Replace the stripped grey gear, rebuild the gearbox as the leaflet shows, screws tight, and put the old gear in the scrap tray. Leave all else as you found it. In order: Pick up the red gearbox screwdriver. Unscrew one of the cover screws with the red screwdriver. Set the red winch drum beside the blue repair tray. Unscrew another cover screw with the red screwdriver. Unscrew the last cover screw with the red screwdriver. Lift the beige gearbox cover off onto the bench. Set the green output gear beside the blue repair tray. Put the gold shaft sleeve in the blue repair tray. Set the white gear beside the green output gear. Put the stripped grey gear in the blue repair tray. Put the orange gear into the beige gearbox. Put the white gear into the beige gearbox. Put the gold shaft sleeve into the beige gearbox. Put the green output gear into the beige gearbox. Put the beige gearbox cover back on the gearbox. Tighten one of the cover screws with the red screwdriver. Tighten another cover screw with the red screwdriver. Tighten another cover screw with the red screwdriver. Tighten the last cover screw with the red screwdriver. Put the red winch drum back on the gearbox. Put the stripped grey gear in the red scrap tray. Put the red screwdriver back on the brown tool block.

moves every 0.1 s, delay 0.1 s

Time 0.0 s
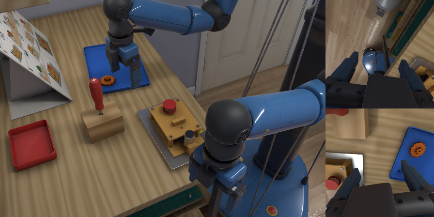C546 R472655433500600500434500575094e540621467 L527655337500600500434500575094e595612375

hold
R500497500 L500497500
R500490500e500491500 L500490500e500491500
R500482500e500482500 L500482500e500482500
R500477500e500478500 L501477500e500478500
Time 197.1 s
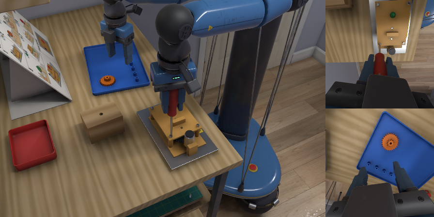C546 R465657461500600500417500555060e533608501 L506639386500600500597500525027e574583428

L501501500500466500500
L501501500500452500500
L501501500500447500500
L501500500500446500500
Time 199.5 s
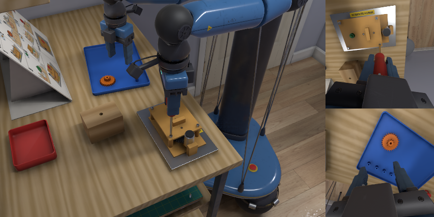C546 R465657461500600500417500555060e533608501 L506639386500600500525500403027e574582428

hold
L499499500
L499499500500501501500
L499496500500503501500
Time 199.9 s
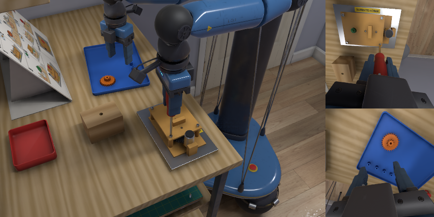C546 R465657461500600500417500555060e533608501 L506639386500600500534500406027e574582428

L498494500500509501500
L499497500500528500500
L500499501500547500500
L501499502500555500500
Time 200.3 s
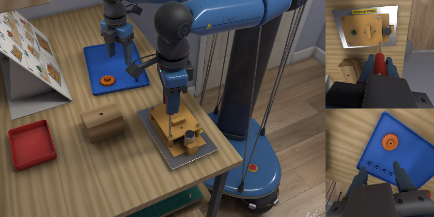C546 R465657461500600500417500555060e533608501 L505638386500600500513500401027e573582428

L501500502500557500500
L501500501500557500500
L501500501500556500500
L501499501500556500500
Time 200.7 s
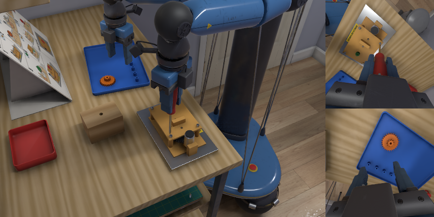C546 R465657461500600500417500555060e533608501 L506638386500600500433500426027e574582428

L501499501500556500500
L502500500500556500500
L502500500500557500500
L502499500500557500500
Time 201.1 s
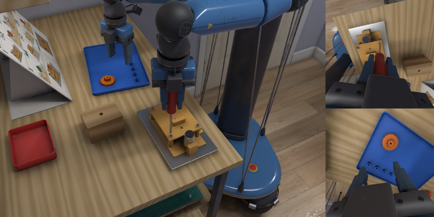C546 R465657461500600500417500555060e533608501 L506638387500600500400500503027e574583428

L501499499500556500500
L501500499500556500500
L501500499499557500500
L501500499499557500500
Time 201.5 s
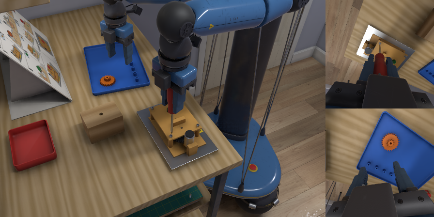C546 R465657461500600500417500555060e533608501 L506638386500600500438500579027e575583428

L500499499500556500500
L500499499500556500500
L500500499500557500500
L500500499499557500500
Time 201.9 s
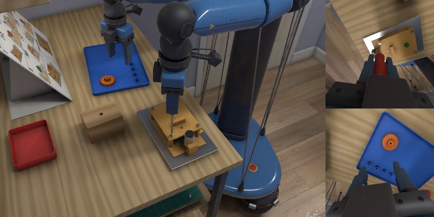C546 R465657461500600500417500555060e533608501 L507638386500600500521500598027e575583428

L499500499499556500500
L499502500500557500500
L499503500500552500500
L500503500500528500500
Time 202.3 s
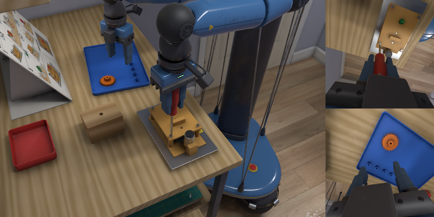C546 R465657461500600500417500555060e533608501 L506638385500600500589500546027e574583428

L500502500500503500500
L501502500500489500500
L501502500500481500500
L501502500500466500500
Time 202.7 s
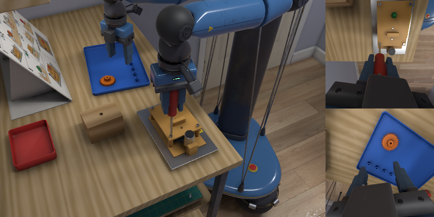C546 R465657461500600500417500555060e533608501 L506639385500600500595500530027e574582427

L501502501500451500500
L501502501500445500500
L502502501500445500500
L502501501500445499500
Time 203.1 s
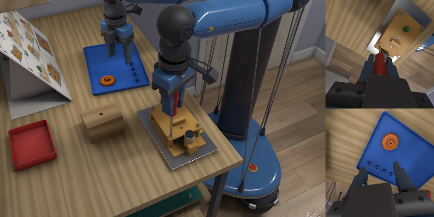C546 R465657461500600500417500555060e533608501 L506639386499600500557500582027e575583428

L502501501500445499500
L501501501500445499500
L501501501501445499500
L501500501501445499500
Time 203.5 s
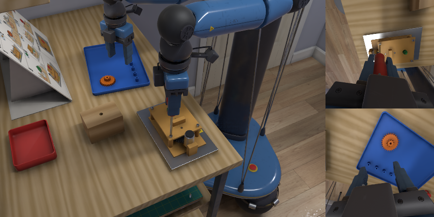C546 R465657461500600500417500555060e533608501 L506639386499600499476500597027e575584428

L501500502501445499500
L501500502501446500500
L500500502501446500500
L499499502501445499500
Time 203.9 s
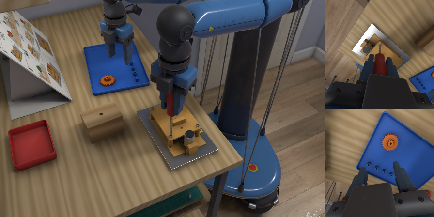C546 R465657461500600500416500555060e533608501 L506640386499600499411500546027e575584428

L499499502501445500500
L499500501501445500500
L499500501501446500500
L499499501501446501500
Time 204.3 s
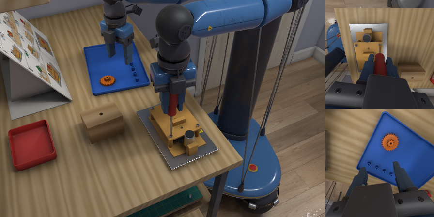C546 R465657461500600500416500555060e533608501 L506640386500600499407500463027e574583428

L499499500501445501500
L499499499501445501500
L499499499500446501500
L499499499500446501500
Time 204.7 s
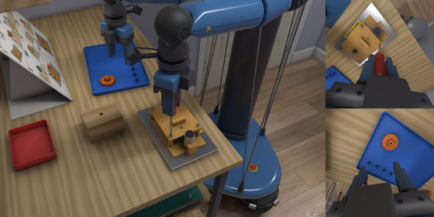C546 R465657461500600500416500555060e533608501 L506640386500600500466500406027e574582428

L499499499500449501500
L499499499500468501500
hold
hold
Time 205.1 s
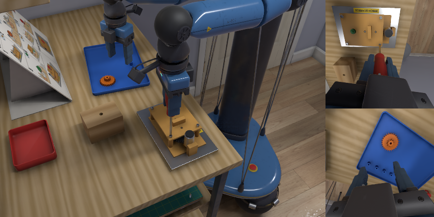C546 R465657461500600500417500555060e533608501 L506640386500600500533500406027e573582427

hold
L499497500499503501500
L500494500499509501500
L500496501500528501500
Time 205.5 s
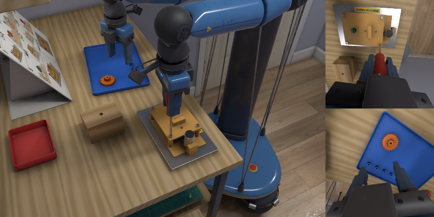C546 R465657461500600500417500555060e533608501 L506639386501600500532500405027e573582427

L501499502500547500500
L500500501500555500500
L500500501500557500500
L501499501500556500500
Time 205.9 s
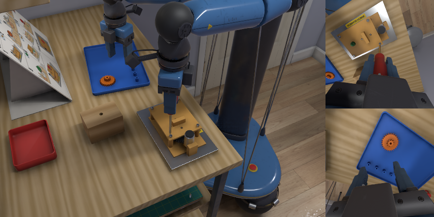C546 R465657461500600500417500555060e533608501 L506638386500600500471500404027e574583428

L501499501500556500500
L501500501500557500500
L501500501500557500500
L501500500499556500500
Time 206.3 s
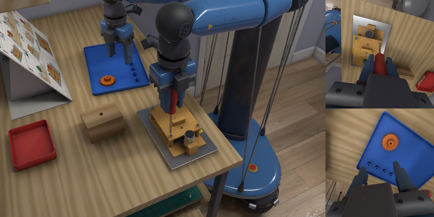C546 R465657461500600500417500555060e533608501 L506638386499600500408500461027e574583428

L501499500499556500500
L501499500500556499500
L501500500500557499500
L501500499500557500500
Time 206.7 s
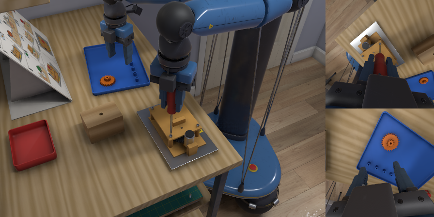C546 R465657461500600500417500555060e533608501 L506638386500600500411500545027e574583428

L501499499500556500500
L501499499500556500500
L501499499500556500500
L500500499500557500500
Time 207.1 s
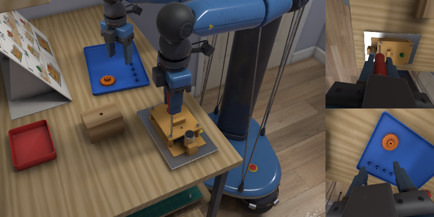C546 R465657461500600500417500555060e533608501 L506638386500600500478500597027e574583428

L500500500500557500500
L500500500499556500500
L499500499499557500500
L499502499500557500500
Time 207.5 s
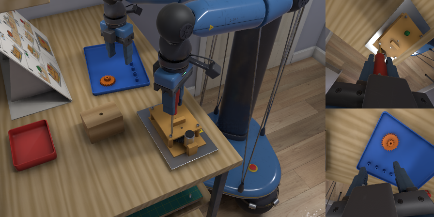C546 R465657461500600500417500555060e533608501 L506638386500600500560500580027e574583428

L500503500500552500500
L500503500500528500500
L500503500500503500500
L501503500500489500500
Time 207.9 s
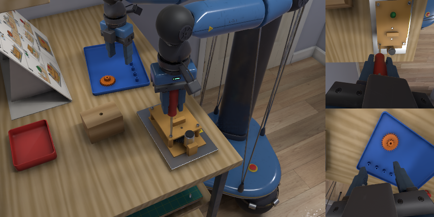C546 R465657461500600500417500555060e533608501 L506639386500600500597500523027e574582428

L501503500500481500500
L501502500500466500500
L501501500500451500500
L501501500500446500500
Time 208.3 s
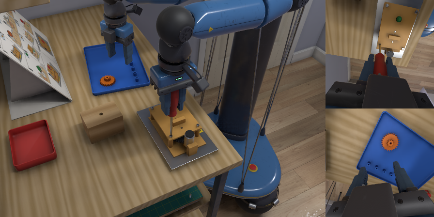C546 R465657461500600500417500555060e533608501 L506640386500600500585500552027e574583428

L501501501500445500500
L501501501500444499500
L501501501500444499500
L501501501500445500500
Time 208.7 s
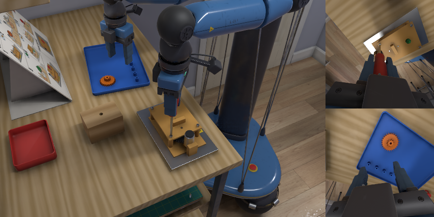C546 R465657461500600500417500555060e533608501 L506640386499600500518500598027e575583428

L501501501500445500500
L500501501501445500500
L500501501501446500500
L500501501501446500500
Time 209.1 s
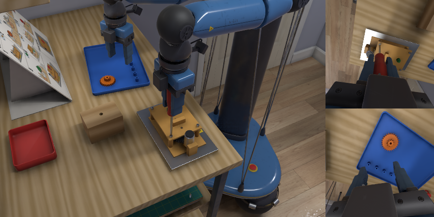C546 R465657461500600500416500555060e533608501 L506640386499600500438500578027e575583428

L500501501500445500500
L500501501500445500500
L499501501501445500500
L499501501501446500500
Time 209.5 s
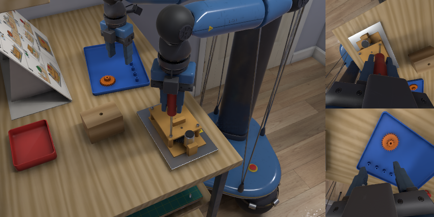C546 R465657461500600500416500555060e533608501 L506640386500600499400500505027e575583428

L499501501501446500500
L499501500501445501500
L499501500500445501500
L499501500500445500500
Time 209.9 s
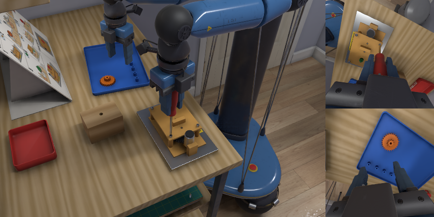C546 R465657461500600500416500555060e533608501 L506640386500600500430500429027e574583428

L499501500500445500500
L499501499500446501500
L500501499500450501500
L500501499500469501500
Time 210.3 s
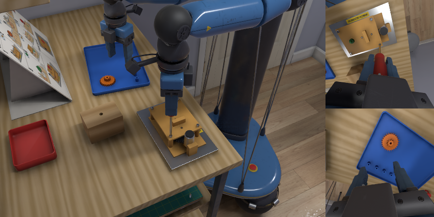C546 R465657461500600500417500555060e533608501 L506640386501600499507499400027e574582428

L499501500500489501500
L499501500
hold
R501500498500500500470 L499500500
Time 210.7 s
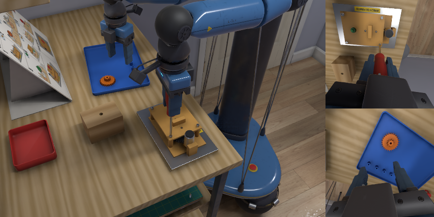C546 R465657461500600500417500555060e533608501 L506640386500600500535500406027e574582428

R508500489500503500500 L499493500
R517499477500506500500 L500485499
R526499465500508500500 L505480493
R532499457499510500500 L513480486
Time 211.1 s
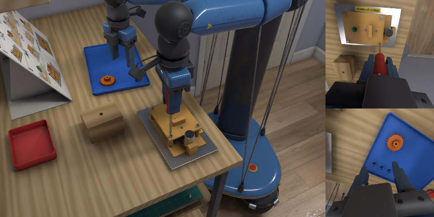C546 R469657456500600500419500559049e533608502 L506637386500600500534500406027e574582428

R535499454499511500500 L524485475
R535499453500511499500 L534490465
R535499452499511499500 L538492460
R535499452499511500500 L539492460
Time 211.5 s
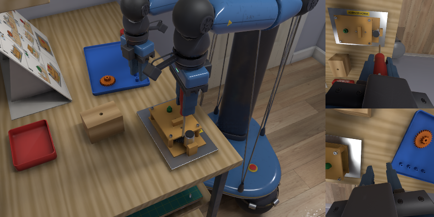C546 R484657436500600501430499571030e529609501 L516630375499600500534500406027e579584423

R535499452499511500500 L538492460
R534499453499511499500 L536492462
R534499454499511499500 L529493470
R532499455499511499500 L520496480
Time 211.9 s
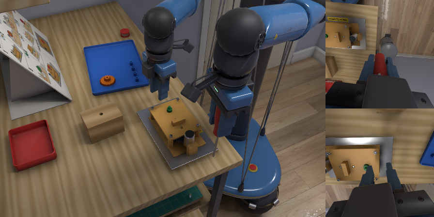C546 R499657415499600500443499582030e525608490 L533626357499600500534500406027e586584415

R526499464499509499500 L510498490
R518499475499506499500
R509499488
R502499497
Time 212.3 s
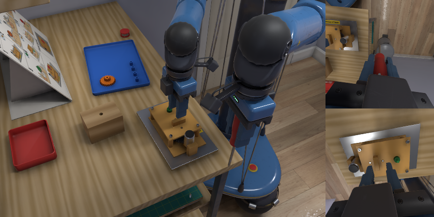C546 R511657399500600500454500589030e524607478 L538625352499600500534500406027e588583412

R500499500
R500499500500500500500
hold
hold
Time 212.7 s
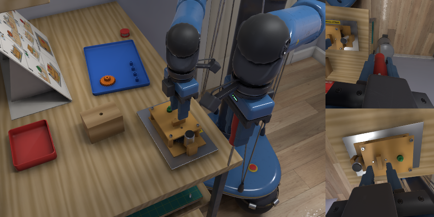C546 R512656399500600500454500589030e524606477 L538625352500600500534500406027e588583412

hold
hold
hold
hold
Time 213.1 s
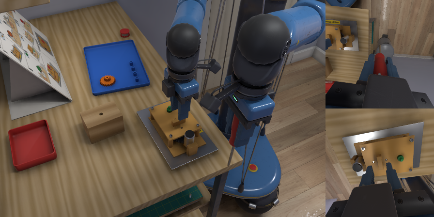C546 R512656398500600500454500589030e524606477 L538625352500600500534500406027e588583412

R500515501
R500529500500501500500
R500524500
R500513500
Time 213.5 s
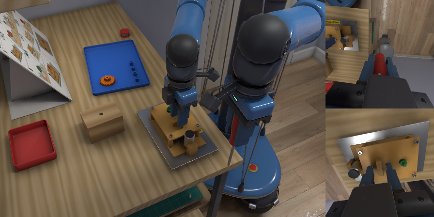C546 R512664398500600500455500589030e524606477 L538625352500600500534500406027e588583412

hold
R500501501
R500499501500500500470
hold
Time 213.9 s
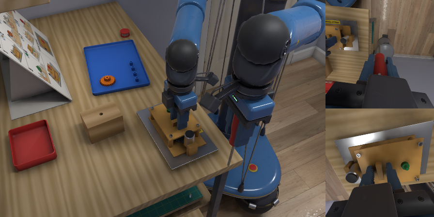C546 R512666398500600500455500589030e524606478 L538625352500600500534500406027e588583412

R500500500
hold
hold
hold
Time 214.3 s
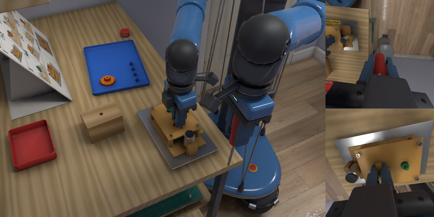C546 R512666399500600500455500589011e524606477 L538625352500600500534500406027e588583412

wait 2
R500496500
R500493500
R500495500
hold
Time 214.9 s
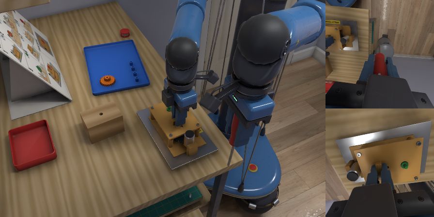C546 R512665398500600500455500589011e524606478 L538625352500600500534500406027e588583412

hold
R500495500
R500490500
R500482501
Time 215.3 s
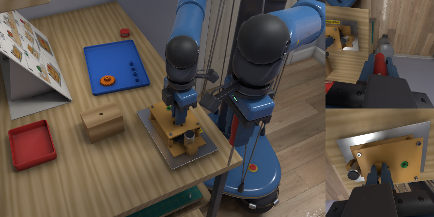C546 R511663398500600500455500589011e524606477 L538625352500600500534500406027e588583412

R499476500
R493478495
R484486488500501500500
R470500477500502500500
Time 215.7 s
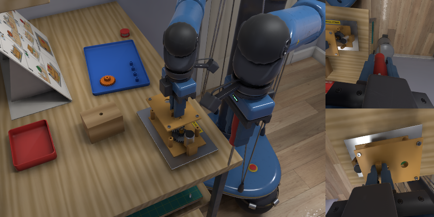C546 R509655397500600500455500589011e523606476 L538625352499600500534500406027e588583412

R459514468500502501500
R455523464500500501500
R456528465
R465531472499498500500
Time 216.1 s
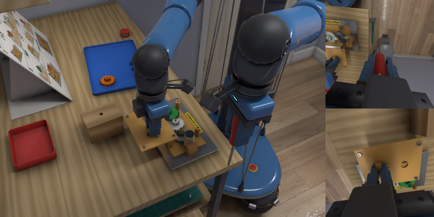C546 R492662383500600501457499590011e516601461 L538625352499600500534500406027e588583412

R475532481
R487526490
R497516497
R501509501
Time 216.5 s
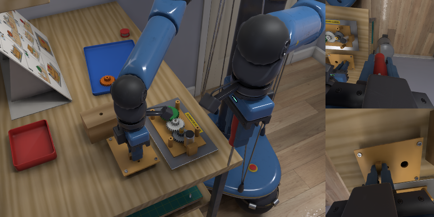C546 R482675375501600500455500589011e508591447 L538625352500600500534500406027e588583412

R501506501
R500507500
R500509500
R500507500
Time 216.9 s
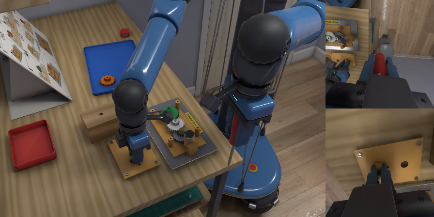C546 R482678376500600500455500589011e508590446 L538625352500600500534500406027e588583412

hold
hold
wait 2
R500500500500500500519
hold
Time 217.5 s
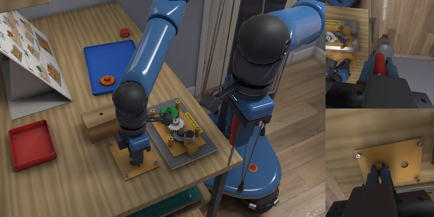C546 R482679375500600500455500589011e508589445 L538625352500600500534500406027e588583412

hold
hold
hold
hold
